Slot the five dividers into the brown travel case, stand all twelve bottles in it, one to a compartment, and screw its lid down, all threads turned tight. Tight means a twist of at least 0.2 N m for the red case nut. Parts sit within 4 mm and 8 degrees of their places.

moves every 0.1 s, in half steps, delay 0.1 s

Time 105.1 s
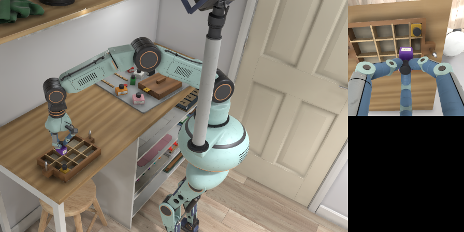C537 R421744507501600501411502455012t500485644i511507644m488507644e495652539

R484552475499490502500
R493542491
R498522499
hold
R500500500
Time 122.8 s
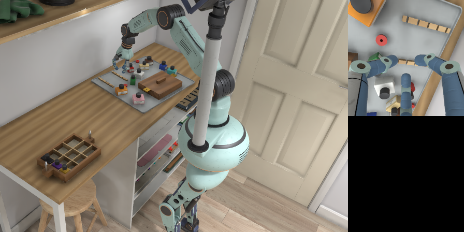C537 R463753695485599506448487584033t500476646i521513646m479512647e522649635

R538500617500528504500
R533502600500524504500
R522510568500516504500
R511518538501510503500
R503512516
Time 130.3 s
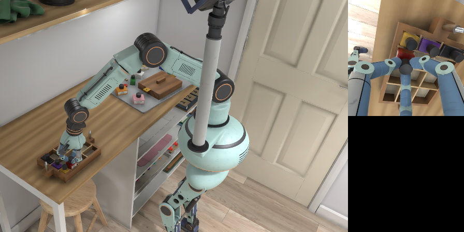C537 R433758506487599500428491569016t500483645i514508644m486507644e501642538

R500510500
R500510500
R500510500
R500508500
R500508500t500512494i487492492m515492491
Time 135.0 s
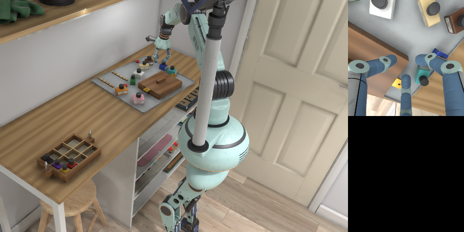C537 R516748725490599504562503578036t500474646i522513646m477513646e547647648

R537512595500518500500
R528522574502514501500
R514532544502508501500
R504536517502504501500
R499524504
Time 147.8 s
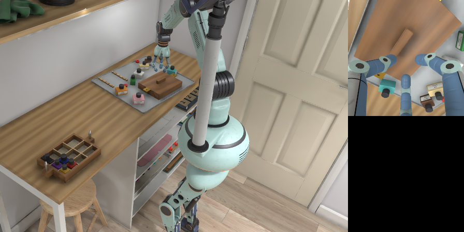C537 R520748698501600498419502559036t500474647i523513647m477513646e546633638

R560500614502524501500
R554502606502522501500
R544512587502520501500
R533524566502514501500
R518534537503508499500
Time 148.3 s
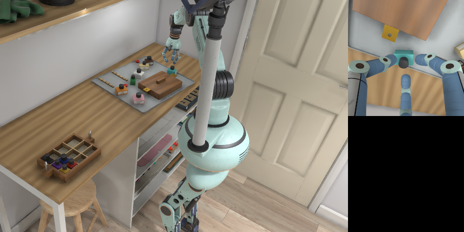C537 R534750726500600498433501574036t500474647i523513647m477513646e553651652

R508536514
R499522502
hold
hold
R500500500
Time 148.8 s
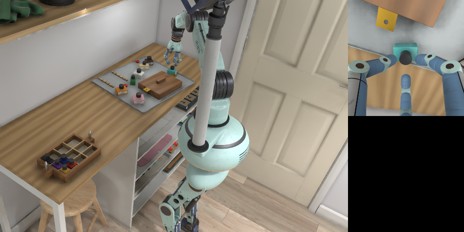C537 R536756729501600499435501576036t500474647i523513647m477513646e553655654

R500504500
R500518500
R499532502502500501500t500506500i495497500m505498500
R499536502t500503499i498499499m502499499
R500534500t500508497i490494496m510495496
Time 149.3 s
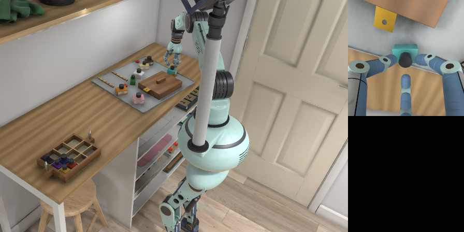C537 R536761730500600500435500576032t500477647i521512647m479512646e553658655

R500518500t500505500i496498500m503498500
R500506500t500502501
Rt500499500i499500500m500500501
Rt500507496i489494494m511494494
Rt500514492i481489488m519489488
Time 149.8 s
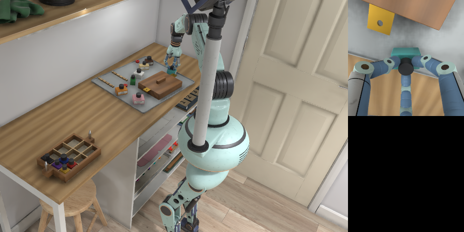C537 R536764730500600500435500576022t500481645i516509645m483510645e553659655

Rt500513494i483490490m517490490
R500496500
R500480500i484491490
R498458499t500513494
R493430491i483490490m517491491
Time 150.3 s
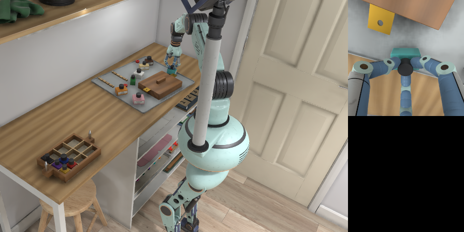C537 R536762730500600500435500576020t500482645i515508645m484509644e553656654

R485414477t500514493i482489489m518490490
R473418453
R461436432500502500500
R449458415
R441478401498504499500
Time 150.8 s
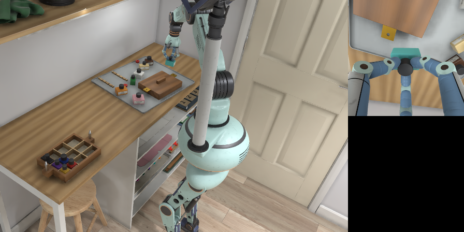C537 R529742718500600501435499576019t500482645i515508644m484509644e550636642

R434490392
R431496387497504501500
R433500387
R433500387498504499500
R431500387
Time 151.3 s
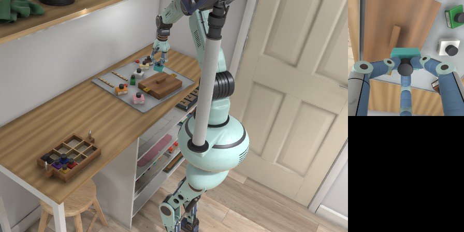C537 R511740688500600501438499578019t500482645i515508644m484509644e541622625

R432500385497504501500
R432500385
R431500387499504502500
R431500387
R433500387498502499500
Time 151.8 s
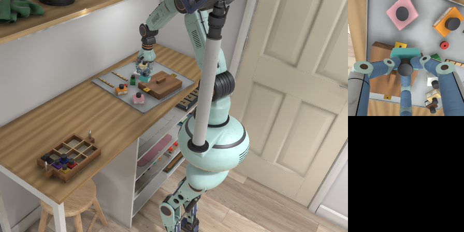C537 R492740656500600501441499581019t500482645i515508644m484509644e534615609

R430500384497504501500
R431500387
R431500387499504502500
R431500387
R431500387497504501500
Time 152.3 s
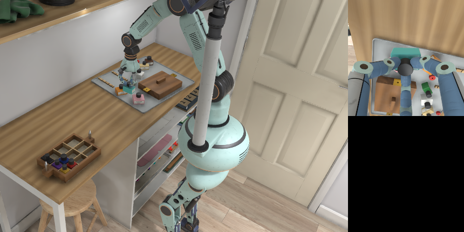C537 R474740625500600502443499582019t500482645i515508644m484509644e526614595

R431500387
R431500387498504499500
R431500387
R431500387497504501500
R430500384
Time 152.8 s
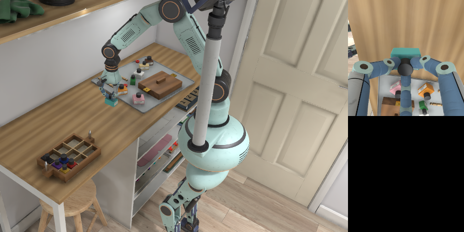C537 R456740593501600501446499584019t500482645i515508644m484509644e516618581

R431500387499502502500
R431500387499504502500
R432500385
R433500387497504501500
R431500387
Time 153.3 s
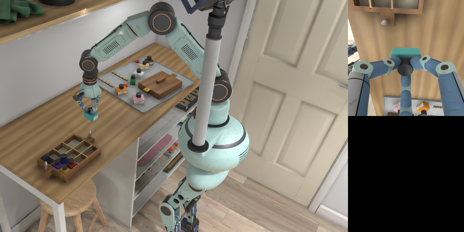C537 R437740562500600501449499586019t500482645i515508644m484509644e506627567

R433500387499504502500
R432500389
R434500392499502502500
R442506404499502502500t500515492i483489489m517490490
R455514421499502502500
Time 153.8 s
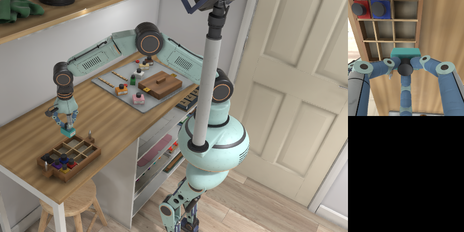C537 R419740531500600501451499587019t500482645i515508644m484509644e495645551

R465532440497502501500
R473550458
R485552477
R495542492
R498522499
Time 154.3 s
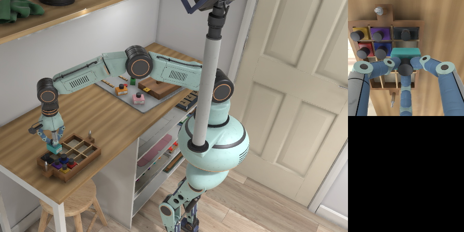C537 R412751519500600501453500588019t500482645i515508644m484509644e490661545

hold
hold
hold
R500504500
R500508500499500497500
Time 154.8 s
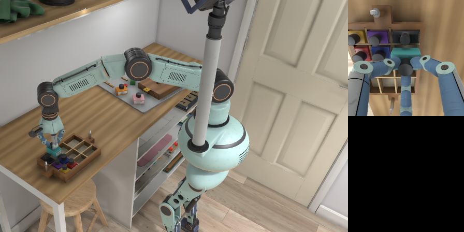C537 R412753519500600500453500588019t500482645i515508644m484509644e489661545

R500510500498498495500
R499508502
R499508502
R500510500
R501512498
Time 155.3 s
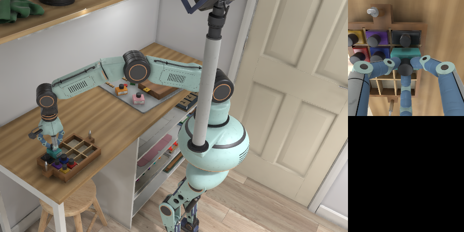C537 R412756519502600499452502588019t500482645i515508644m484509644e488665545

R500512500
R500510500
R500510500
R500510500
R500510500
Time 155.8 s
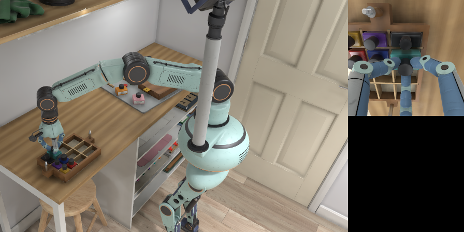C537 R412759519502600499452502588019t500482645i515508644m484509644e488666545

R500510500
R500510500
R500510500
R500510500
R500506500t500509496i490493494m511494495
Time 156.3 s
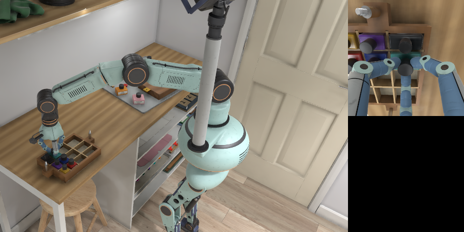C537 R412762519502600499452502588019t500482644i515508644m484509644e488668545

Rt500502499i498499499m502499499
Rt500498500i501501500m499501500
R500502500t500498500i502501500m498501500
hold
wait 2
R500480500
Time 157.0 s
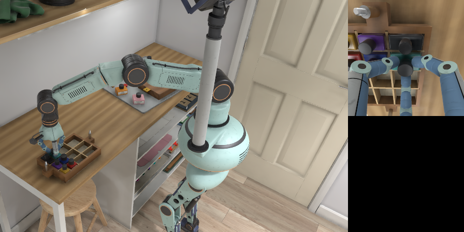C537 R412762519502600499452502588025t500479645i517510645m482510645e488668545

R502460501
R503454499
R501458498t500499501i502501501m499501501
R500478500t500498501i503502501m498501501
R500492500t500497501i504502501m497502501
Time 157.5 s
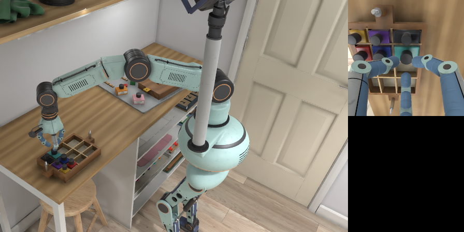C537 R412752519502600499452502588027t500478645i518510645m481511645e489662545

Rt500497501i503502501
Rm498501501
Ri501501501
B500495500
B501487500
B502479500
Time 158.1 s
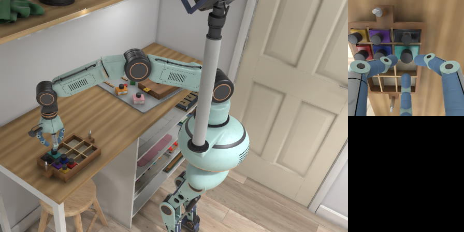C537 R412753519502600500452502588033t500476646i521512647m479512646e490662547

B503474500
B503473500
B502475500
B501482500
B501491500
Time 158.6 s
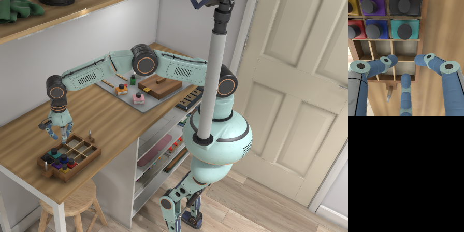C537 R419752532502600499452502588033t500476646i521512647m479512646e497662559

hold
hold
hold
hold
hold
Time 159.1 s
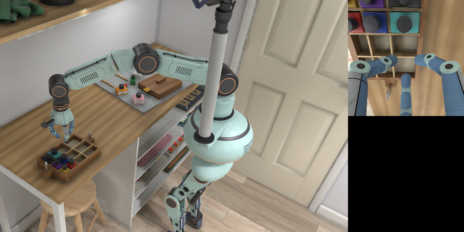C537 R419752532502600499452502588033t500476646i521512647m479512646e497662559

hold
R501500503
R508500520500504500500
R516500544500508500500
R528500574500512500500
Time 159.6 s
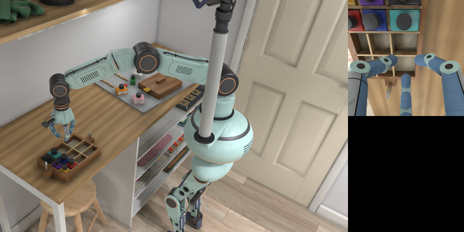C537 R421752536502600499454502589033t500476646i521512647m479512646e497658562

R538500599500516500500
R546498617500518500500
R547498624502520501500
R549500627503522499500
R549500627501522498500
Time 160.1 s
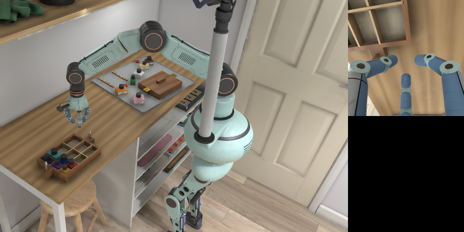C537 R432752565501600499469501595033t500475646i521512647m479512646e504640579

R549500627501520498500
R549500627502520501500
R547500626502522501500
R549500627503522499500
R547500624503520499500
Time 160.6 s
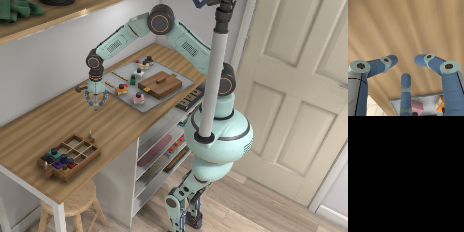C537 R445752601501600499489501599033t500475646i521512647m479512646e511631597

R547500624501520498500
R549498627500520500500
R549498627502520501500
R549500627503522499500
R549500627503522499500
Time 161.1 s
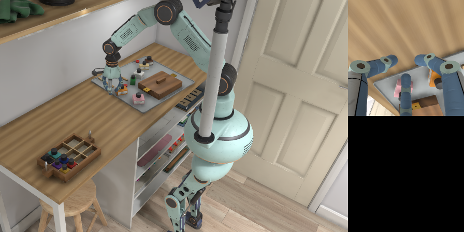C537 R458752635500600499509501600033t500475646i521513647m479512646e518630614

R549500627502520501500
R549500627502520501500
R549500627503522499500
R548500623503522499500
R545500615502518501500
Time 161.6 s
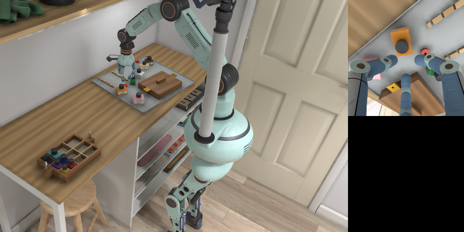C537 R472752670500600500529500596033t500475646i521513647m479512646e525634631

R538502599502516501500
R525514565500510500500
R512524530501506498500
R503518510503502499500
hold
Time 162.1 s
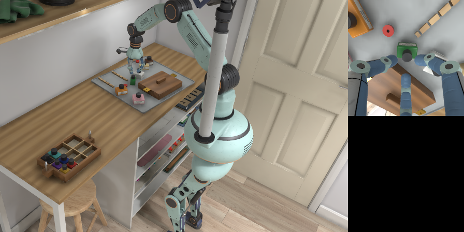C537 R479755689500600499539500592033t500475646i521513647m479512646e527640640

R500502500
hold
hold
hold
R501516498
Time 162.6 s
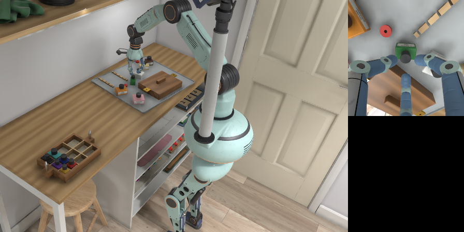C537 R479756689500600500539500592033t500475646i521513647m479512646e527640640

R501534498t500505500i495497500m505497500
R500540500t500503500i498499499m502499499
R500534500t500508497i490494496m510494496
R500520500t500504500i496497500m504498500
R500506500i498499501m502499501
